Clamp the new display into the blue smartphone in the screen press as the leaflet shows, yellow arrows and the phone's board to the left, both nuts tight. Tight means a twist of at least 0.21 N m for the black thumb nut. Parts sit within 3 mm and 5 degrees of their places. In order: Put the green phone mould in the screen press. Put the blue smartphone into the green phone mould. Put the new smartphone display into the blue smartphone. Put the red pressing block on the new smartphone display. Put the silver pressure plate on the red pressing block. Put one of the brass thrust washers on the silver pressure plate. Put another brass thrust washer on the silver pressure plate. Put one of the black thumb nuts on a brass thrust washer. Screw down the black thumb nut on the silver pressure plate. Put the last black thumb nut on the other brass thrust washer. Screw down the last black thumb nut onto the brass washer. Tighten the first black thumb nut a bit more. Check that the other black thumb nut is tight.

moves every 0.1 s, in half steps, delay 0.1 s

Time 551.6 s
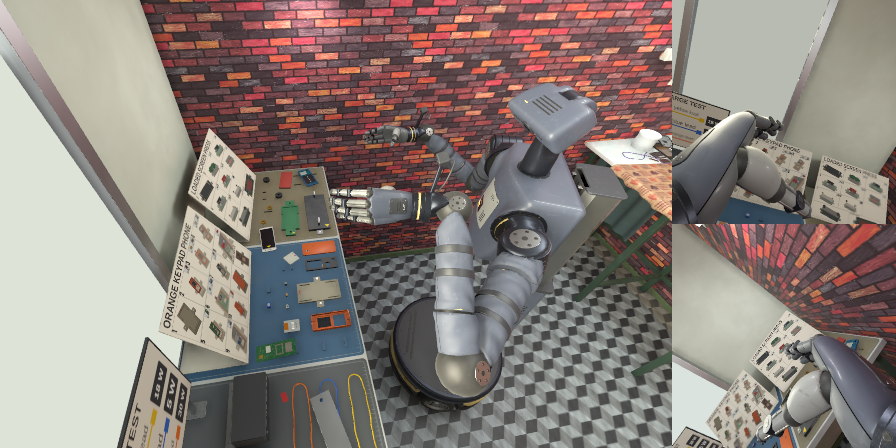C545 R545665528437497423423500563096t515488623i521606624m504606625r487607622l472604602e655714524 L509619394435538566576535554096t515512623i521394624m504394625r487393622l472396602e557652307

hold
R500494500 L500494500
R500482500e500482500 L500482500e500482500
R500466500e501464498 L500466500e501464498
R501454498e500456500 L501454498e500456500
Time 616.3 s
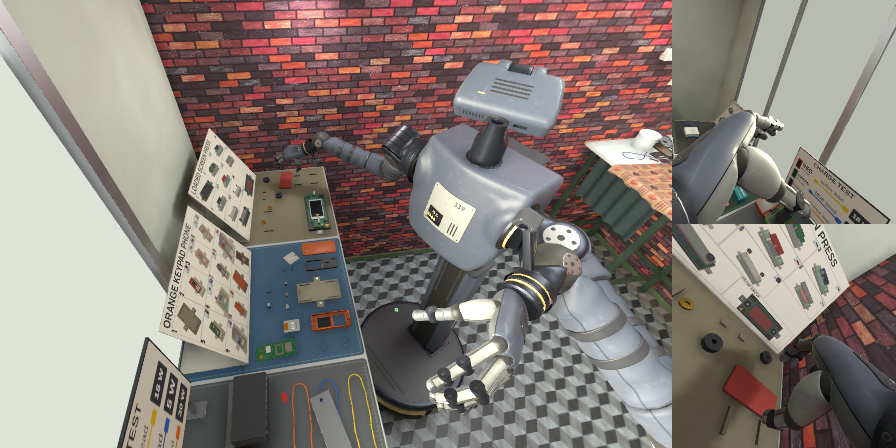C545 R449715549474593526404474495069t515505625i524588625m507589625r490541566l478539559e556686506 L527598295408538494509535593096t515512623i521394624m504394625r487393622l472396602e624631274

R496504503496500498500
R495510506492500494500
R493514510487498489500
R489516513484498488500
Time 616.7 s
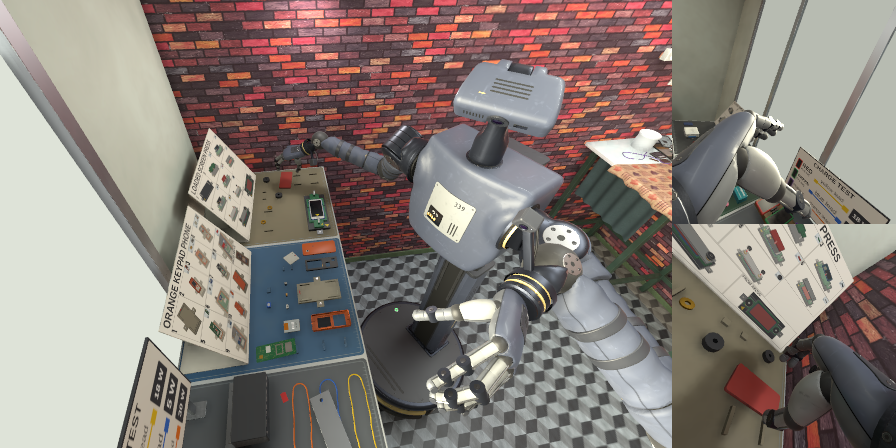C545 R449717549477595522403477496069t515505625i524588625m507589625r490541566l478539559e554685507 L527598295408538494509535593096t515512623i521394624m504394625r487393622l472396602e624631274

R488522516483498485500
R485524517479496483500
R485524517479496483500
R486524515481498484500
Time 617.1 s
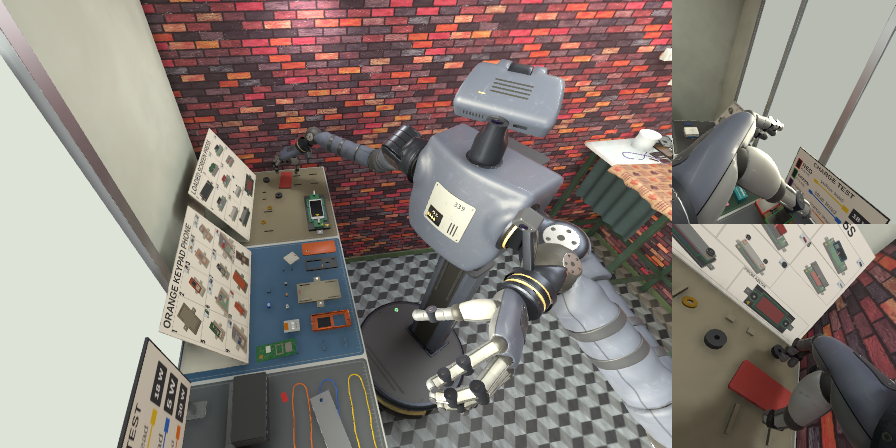C545 R446722552488599507401488496069t515505625i524588625m507589625r490541566l478539559e545680512 L527598295408538494509535593096t515512623i521394624m504394625r487393622l472396602e624631274

R489530513484498488500
R493534510488498492500
R497538505494500495500
R499534502
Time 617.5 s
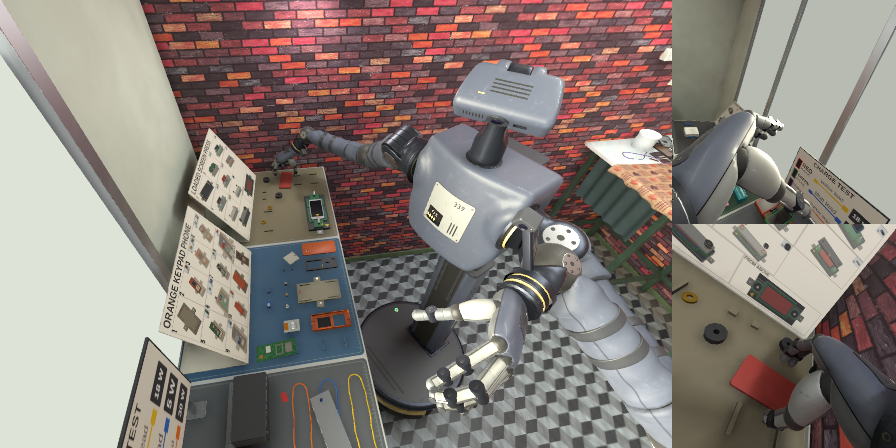C545 R444729554496600496400496495069t515505625i524588625m507589625r490541566l478539559e534675514 L527598295408538494509535593096t515512623i521394624m504394625r487393622l472396602e624631274

R500524500
R500516500
R500508500
hold
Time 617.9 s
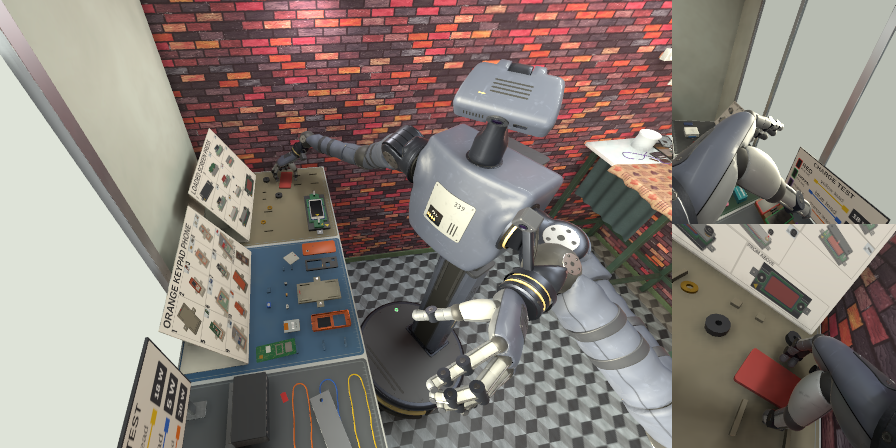C545 R444734554497600495400497496069t515505625i524588625m507589625r490541566l478539559e531676513 L527598295408538494509535593096t515512623i521394624m504394625r487393622l472396602e624631274

hold
R498502499503502499500
R497504501505504498500
R497504501506504496500
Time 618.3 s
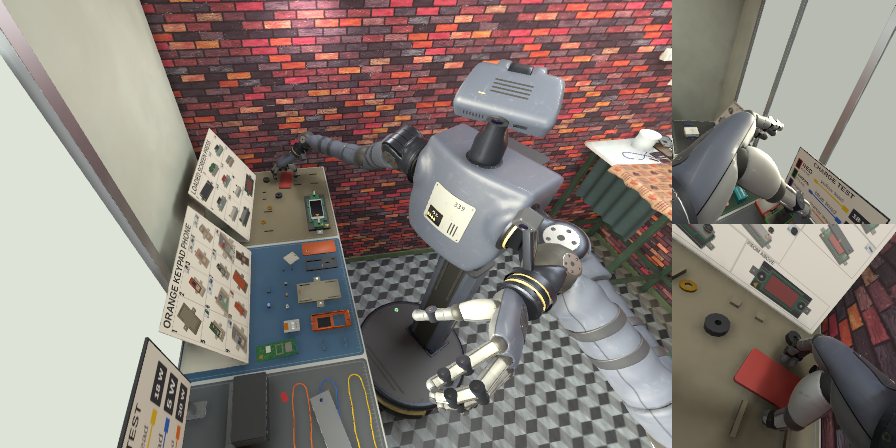C545 R444734554497600497400497497070t515504624i524588625m507589625r490541566l478539559e531676513 L527598295408538494509535593096t515512623i521394624m504394625r487393622l472396602e624631274

R498504499505504498500t500502500
hold
hold
R498504499500500500500t501505500i500495500m500496500
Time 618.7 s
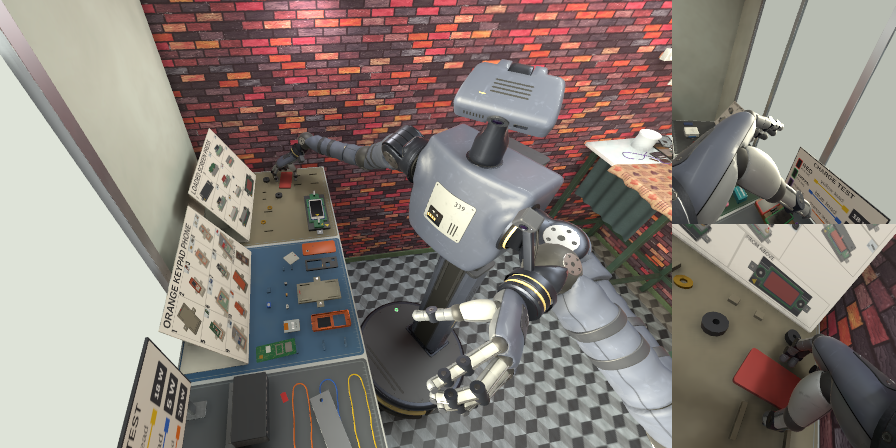C545 R444734555499600500400499499070t515503624i524588625m507589625r490541566l478539559e532677513 L527598295408538494509535593096t515512623i521394624m504394625r487393622l472396602e624631274

Rt500506500i500494500m500495500
Ri500494500m500495500
Rt500506500i500495500m500495500
Rt500506500i500495500m500495500
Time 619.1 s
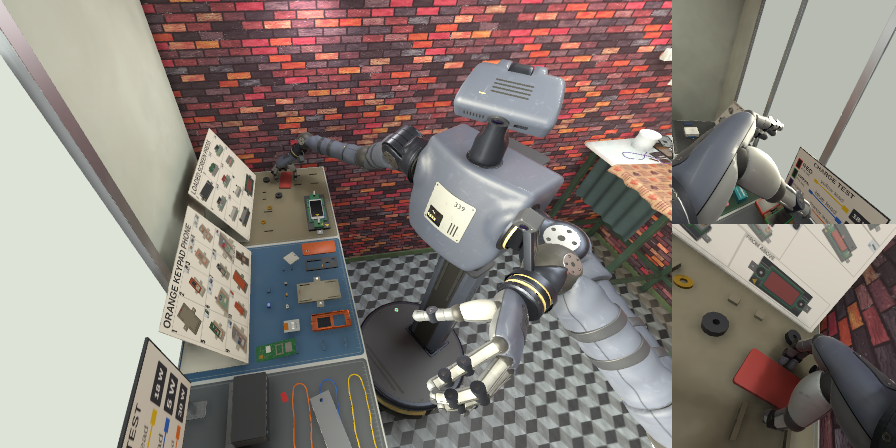C545 R444734554499600500400499499062t515505624i524581625m507584625r490541566l478539559e532677513 L527598295408538494509535593096t515512623i521394624m504394625r487393622l472396602e624631274

Ri500495500m500495500
Rt500506500i500495500m500495500
Rt501506500i500495500m500495500
Rt501506500i500495500m500495500
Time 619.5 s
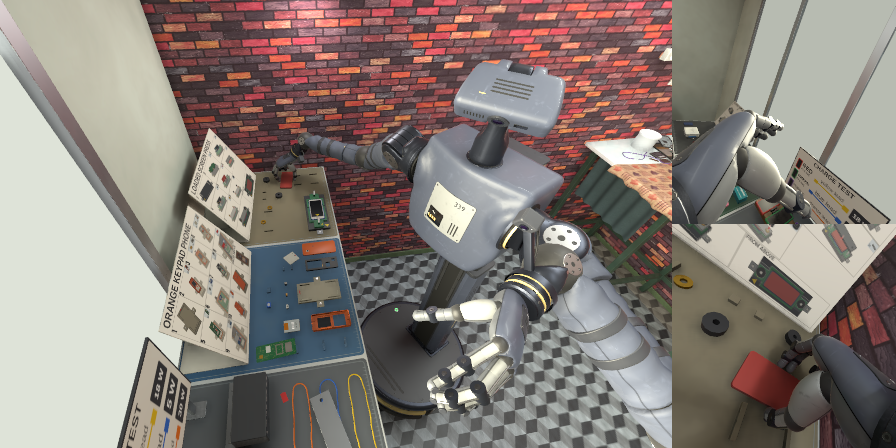C545 R444734554499600500400499499055t514508624i524576625m507579625r490541566l478539559e532677513 L527598295408538494509535593096t515512623i521394624m504394625r487393622l472396602e624631274

Rt501502500i500501500m500495500
Rm500495500
Rt501505501i499498500m500499500r500500499
Rt501511500i499495500m500498499r500500497l501500498
R502504501t501512500m500497499
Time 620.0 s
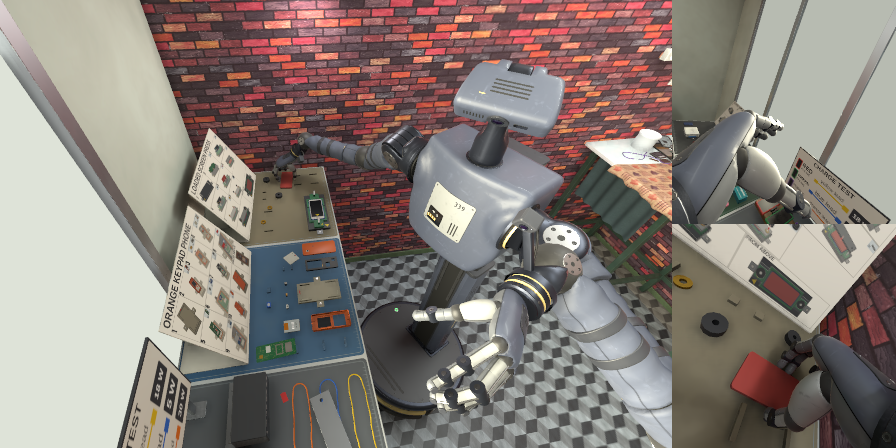C545 R443734554499600500400499499053t515507624i524576625m507575626r490541566l478539559e532677513 L527598295408538494509535593096t515512623i521394624m504394625r487393622l472396602e624631274

Rr500500497l501501497
Ri500495499m499496499r500500497
R499502502l501500498
R500498500r500500497l500500498
R500488500
